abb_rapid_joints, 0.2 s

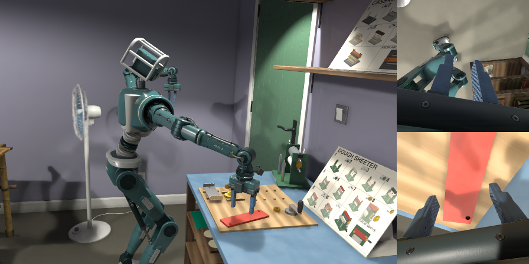R joints 10 89 -29 39 104 -77 101, 235 -783 63, -1 0 -100, 46 -89 0, 72. L joints -1 116 22 116 -57 96 92, 329 357 319, 0 0 -100, 86 -52 -1, 27. Torso joints 369. Base. Camera -403 -1765 630, 40 89 -23, 92 -40 4
T_ROB_R: MoveAbsJ [10.3,88.9,-29.2,39.2,103.8,-77.4,100.6], vmax, fine, tool0;
T_ROB_R: g_MoveTo 71.7;
T_ROB_L: MoveAbsJ [-0.8,116.2,21.8,115.9,-57.3,95.8,91.6], vmax, fine, tool0;
T_ROB_L: g_MoveTo 26.5;
Set_torso [369.0];
Set_base [0.0,0.0,0.0];

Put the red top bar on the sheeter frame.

T_ROB_R: MoveAbsJ [10.1,87.9,-29.6,37.9,104.2,-76.6,116.8], vmax, fine, tool0;
T_ROB_L: MoveAbsJ [-0.8,116.3,21.8,115.9,-57.3,95.7,91.6], vmax, fine, tool0;
Set_base [0.1,0.1,0.0];
